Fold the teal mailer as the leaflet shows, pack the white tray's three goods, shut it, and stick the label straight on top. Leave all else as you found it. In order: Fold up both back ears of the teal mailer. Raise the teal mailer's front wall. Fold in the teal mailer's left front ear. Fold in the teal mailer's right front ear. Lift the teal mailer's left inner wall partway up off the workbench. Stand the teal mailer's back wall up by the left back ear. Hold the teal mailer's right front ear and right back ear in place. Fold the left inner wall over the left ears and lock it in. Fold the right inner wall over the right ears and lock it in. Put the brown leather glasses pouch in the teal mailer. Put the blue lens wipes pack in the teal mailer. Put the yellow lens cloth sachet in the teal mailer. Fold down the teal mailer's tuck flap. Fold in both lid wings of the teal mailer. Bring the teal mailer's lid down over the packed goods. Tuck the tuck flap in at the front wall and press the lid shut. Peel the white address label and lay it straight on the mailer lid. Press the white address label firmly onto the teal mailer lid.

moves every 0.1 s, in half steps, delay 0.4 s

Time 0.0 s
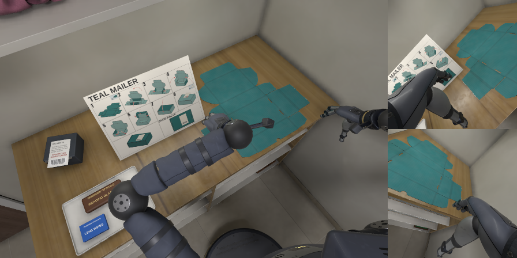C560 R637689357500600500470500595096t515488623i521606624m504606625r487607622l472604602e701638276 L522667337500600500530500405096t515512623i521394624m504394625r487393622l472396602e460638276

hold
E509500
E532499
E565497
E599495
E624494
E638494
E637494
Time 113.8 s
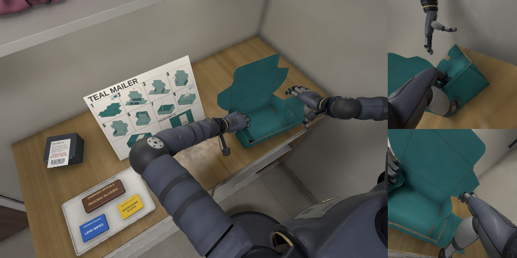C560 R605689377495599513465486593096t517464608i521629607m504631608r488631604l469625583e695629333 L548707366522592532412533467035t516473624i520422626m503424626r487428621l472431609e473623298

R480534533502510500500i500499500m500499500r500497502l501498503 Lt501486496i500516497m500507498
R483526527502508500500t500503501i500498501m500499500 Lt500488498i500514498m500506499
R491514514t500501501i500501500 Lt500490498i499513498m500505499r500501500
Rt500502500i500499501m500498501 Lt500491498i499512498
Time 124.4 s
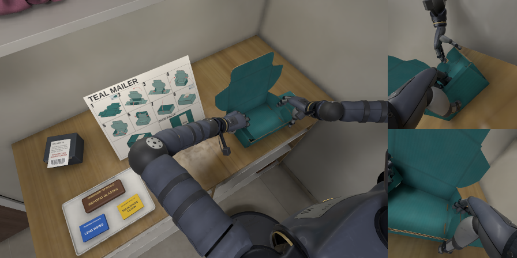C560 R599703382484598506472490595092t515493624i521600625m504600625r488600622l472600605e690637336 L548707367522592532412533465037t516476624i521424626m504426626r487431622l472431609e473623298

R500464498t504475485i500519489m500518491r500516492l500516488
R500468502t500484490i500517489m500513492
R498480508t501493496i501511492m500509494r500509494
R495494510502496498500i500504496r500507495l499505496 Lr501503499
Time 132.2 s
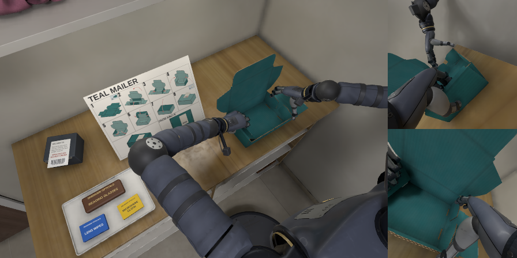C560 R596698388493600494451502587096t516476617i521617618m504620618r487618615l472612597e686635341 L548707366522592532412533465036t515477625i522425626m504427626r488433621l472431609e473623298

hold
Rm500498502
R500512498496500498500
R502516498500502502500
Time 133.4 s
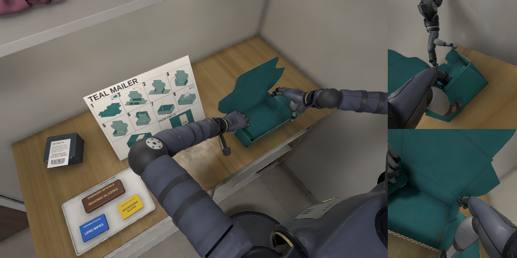C560 R596700388487599505452489587096t515476617i521617618m504617619r487618615l472612597e688636339 L548707366522592532412533465036t515476625i522425626m504427626r488433621l472431609e473623298

Rm501495502
Rt500501500i500494503m501491504r500495503l500496503
R500510502492500496500m501493504
R498510504i500495503r500495503
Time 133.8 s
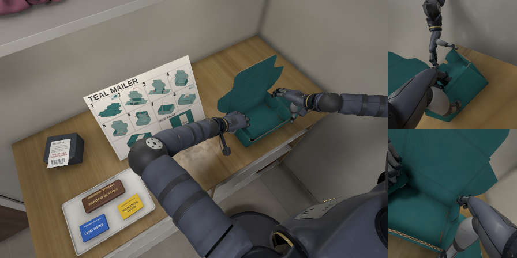C560 R596701388484598508452485587096t515476617i521617618m503620618r487618615l472612597e689637337 L548707366522592532412533465036t516476625i522425626m504427626r488433621l472431609e473623298

R498512504492500496500i500497502m500493504r500496503
Rr500497502 Lt500491498m500502499
Rm500492504
hold
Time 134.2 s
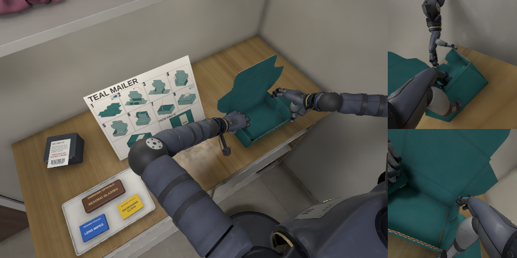C560 R596701388485599507452486587096t515477617i521611620m504619619r488614618l473607600e689637337 L548707366522592532412533465036t516476625i522425626m504427626r488433621l472431609e473623298

Rm500492504
hold
Rt500509503i500496501m500494501r500497501l499499501
Rt500524507i500488503m500490502
R498516502492502498500t501539508i500480505m500485503
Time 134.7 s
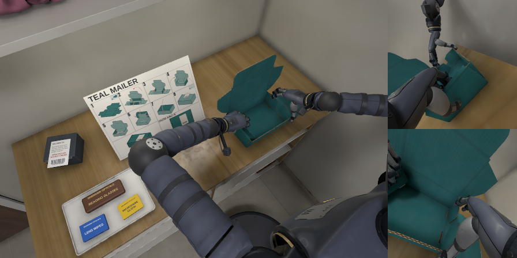C560 R596700388485599508452486587096t515477617i521609622m504618620r488610620l473607601e689637338 L548707366522592532412533465035t516476624i521425626m504428625r488433621l472431609e473623298

R492512500494510498500t502539506i500481504e487504511
R488510495494518498500t503527504i500487504m499481506r500496501l500497502e481510515
R486506495496522500500t502508501i500498502m499491504r500494501l500495503e479512515
R486500495498520500500t502466495i501521495m499506501r500503499l500503498 Lt497492498
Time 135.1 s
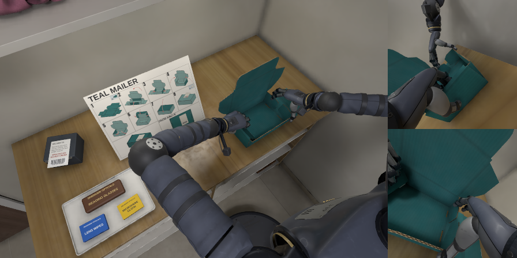C560 R596701388486599507452487587096t514483619i520605623m505618619r488608621l472606601e689637338 L548707366522592532412533465035t516476624i521425626m504428625r488433621l472431609e473623298

R488500495500518500500t503460492m500509499l500504497
R494500498l500506496
Rt500492497l500502498
R500500500t499504501
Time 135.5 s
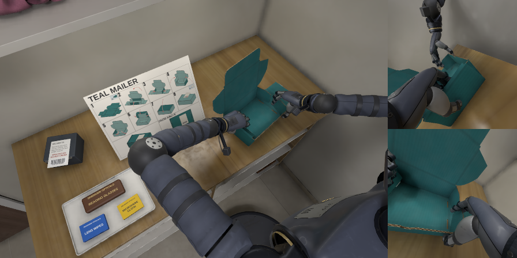C560 R594703388487599507462489592066t513514625i520588628m504601624r488605621l472603603e686639340 L547707367522592532413533465035t518476624i521424626m504429625r488434621l472431609e472623298

R500500500t499507503 L500500500500500500500
Rt500505502l500502499
hold
hold
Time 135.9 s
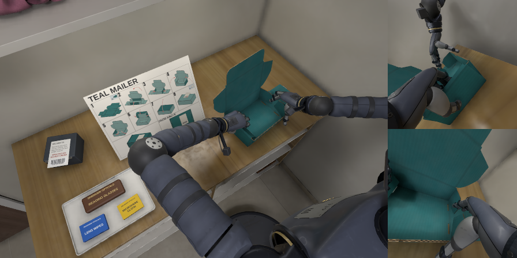C560 R593702387487599508469489595096t516477619i521604625m504609624r488610620l472605601e684640341 L548707367522592532412533465035t517476624i521424626m504428625r488434621l472431609e472623298

R500500498500502500500l499503498
R498500498500506500500
R494500498500510500500
R492500498500512500500
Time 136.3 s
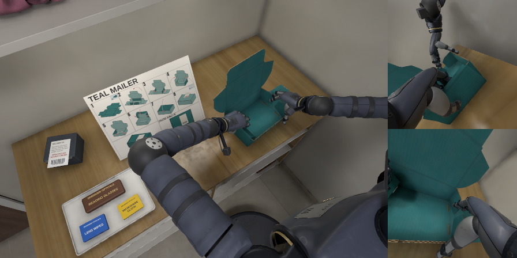C560 R593702387487599508469489595096t515484622i521605625m504610624r488610620l472606601e684640341 L548707367522592532413534465035t516476624i521424626m504428625r488434621l472431609e472623298

R494500498500508500500
R496500498500504500500
Rt501501500
Rt501502500
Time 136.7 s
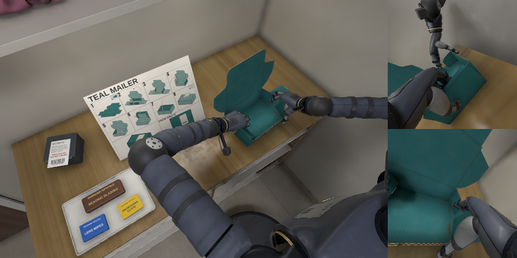C560 R592702387488599508473489596096t515484621i521605625m504610624r488610620l472607600e683641342 L548707367522592532413534465035t516476624i521424626m504428625r488434621l472431609e472623298

R500500500l500500499
R502482498t501500499i500506497m500501499r500501499l500502498 Lt497492499
R504454496t500499499
R508444494502496500500t500498500
